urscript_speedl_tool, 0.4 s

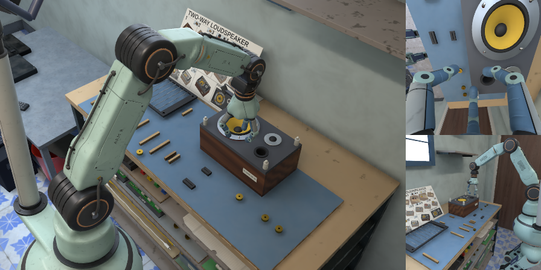R 120 909 950, 0 100 1, 99 0 13, 48, tips 0 -38 147, 24 14 146, -26 15 147. Base. Camera 1115, 0 70 72, 100 0 0

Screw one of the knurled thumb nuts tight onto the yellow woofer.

speedl(in_tool([-0.081, -0.014, -0.017, 0.00, -0.01, -0.85]), a=5)
rq_move(227)
set_thumb([0.000, 0.027, -0.005])
set_index([-0.022, -0.013, -0.009])
set_middle([0.024, -0.015, -0.011])
set_base([0.000, 0.000, 0.000])
